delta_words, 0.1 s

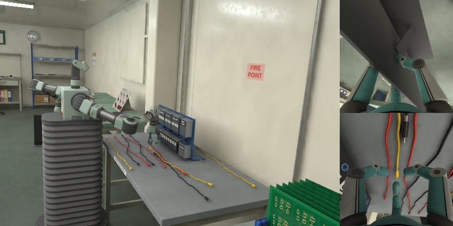R -92 594 1984, 1 99 12, -100 0 6, 35, tips 0 -25 133, 22 13 133, -22 13 133. L -1014 599 2602, -12 97 23, 42 25 -87, 0, tips 0 7 146, 5 -6 146, -4 -6 145. Base. Camera 650, 1 18 98, 100 -6 0

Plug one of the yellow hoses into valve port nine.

R up 26 ccw 10t500500500i500500500m500500500 L right 1 up 4 tipaway 0 open 57t500463468i460527451m538526454 B500500500
